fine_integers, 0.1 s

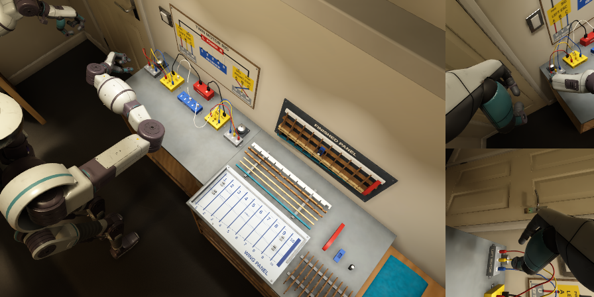R 726 349 125, 72 -24 -65, 45 88 18, 21, tips 21 30 153, 22 89 155, 9 54 89. L 600 513 333, 0 0 -100, -100 0 0, 6, tips 24 -39 133, 27 -78 135, 9 -54 92. Base. Camera 286 -821 1421, 30 31 -90, 70 -71 -1
72559,34863,12535,6264,21978,-425,2102,2072,3001,15328,2212,8883,15486,892,5402,8928,59979,51262,33323,22199,-22150,20,629,2412,-3910,13278,2658,-7753,13518,894,-5405,9246,0,0,0

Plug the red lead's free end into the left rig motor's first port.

68641,33986,15334,4653,22377,162,2622,2172,2601,15328,2212,9083,15486,892,5402,9228,59964,51271,33361,22194,-22142,2,618,2419,-3917,13278,2662,-7737,13510,895,-5407,9259,-9,-2,1
